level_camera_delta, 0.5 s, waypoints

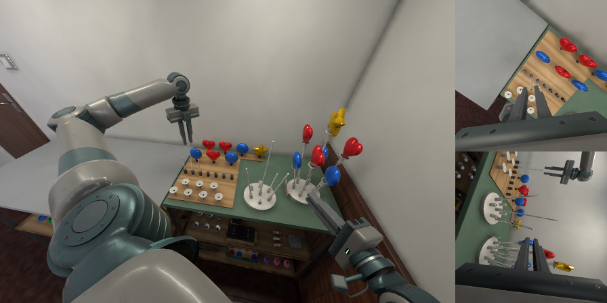R 265 410 283, -21 12 97, -2 -99 12, 9. L -193 411 609, -3 100 0, 82 2 58, 19. Base. Head 46 38. Camera 650, 0 62 79, 100 0 0

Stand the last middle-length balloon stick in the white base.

R500500500500500500501 L499548500 B500500500 E499500
